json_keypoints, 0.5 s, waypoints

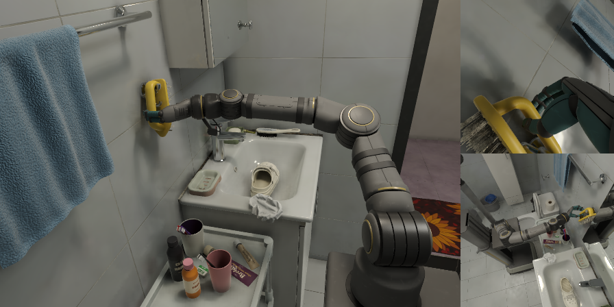R 658 -177 1199, 94 -30 -13, 32 93 16, 18, tips 13 23 104, 18 54 106, 4 53 105. Camera 198 528 1512, 29 -83 -48, -95 -29 -7
{"arm": {"points": [544.9, -141.1, 1214.8, 652.0, -195.2, 1195.6, 664.3, -159.4, 1201.9], "thumb": [13.0, 22.7, 104.0], "index": [17.8, 54.3, 105.9], "middle": [4.0, 53.1, 105.1]}}

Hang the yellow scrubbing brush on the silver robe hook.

{"arm": {"points": [474.2, -134.0, 1217.4, 575.0, -206.6, 1195.2, 600.0, -134.1, 1207.5], "thumb": [12.5, 3.3, 104.1], "index": [17.8, 74.6, 104.9], "middle": [4.0, 74.0, 105.1]}}
